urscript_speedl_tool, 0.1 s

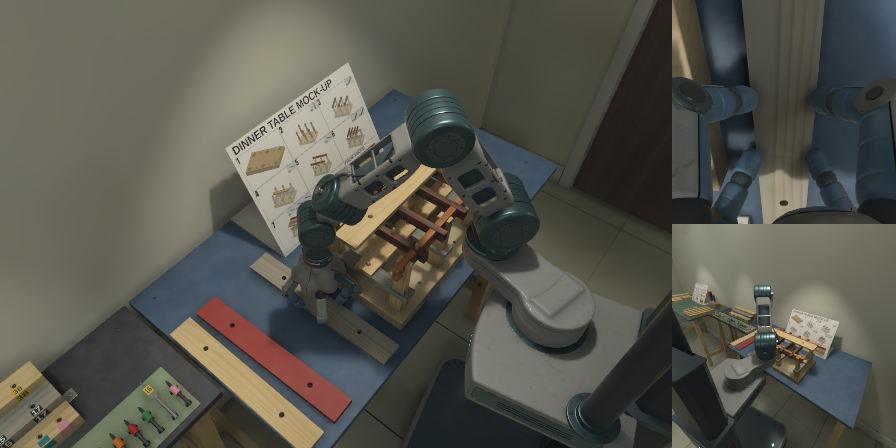R -39 1033 655, 0 100 0, -100 0 -9, 67, tips 0 -43 157, 43 0 157, 0 43 157, -43 0 157. Base. Camera 1881, 0 76 65, 100 0 0

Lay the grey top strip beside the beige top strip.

speedl(in_tool([0.024, 0.025, -0.037, 0.00, 0.00, 0.00]), a=5)
rq_move(172)
set_thumb([0.000, 0.000, 0.000])
set_index([0.000, 0.000, 0.000])
set_middle([0.000, 0.000, 0.000])
set_ring([0.000, 0.000, 0.000])
set_base([0.000, 0.000, 0.00])
